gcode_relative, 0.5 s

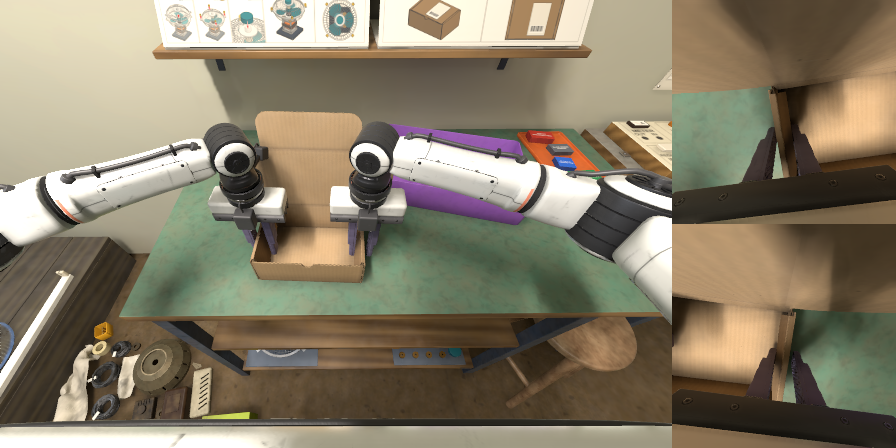R 463 -55 25, 0 0 -100, -4 -100 0, 27. L 471 156 19, 0 0 -100, -4 -100 0, 26. Base. Head 0 52. Camera 145 0 514, 62 0 -78, 0 -100 0

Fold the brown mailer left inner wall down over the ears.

T1 G91 G1 X-0.1 Y1.9 Z-0.5 A-0.4 B0.0 C0.0 S19.6
T2 G91 G1 X-0.1 Y2.3 Z4.4 A-0.1 B0.0 C0.5 S18.8
